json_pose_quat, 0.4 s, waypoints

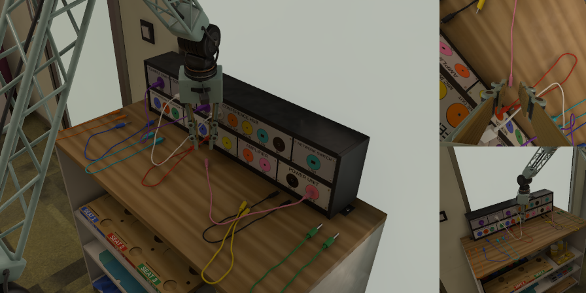R 290 -720 103, 7 -8 -99, 68 73 0, 31. Base. Camera -547 -4 817, 61 -57 -56, -69 -73 0
{"arm": {"position": [0.290, -0.720, 0.103], "rotation": [0.049, 0.366, 0.929, -0.022], "gripper": 0.031}, "base": [0.000, 0.000, 0.000]}

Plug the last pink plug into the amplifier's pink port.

{"arm": {"position": [0.292, -0.732, 0.025], "rotation": [0.056, 0.340, 0.938, -0.019]}}
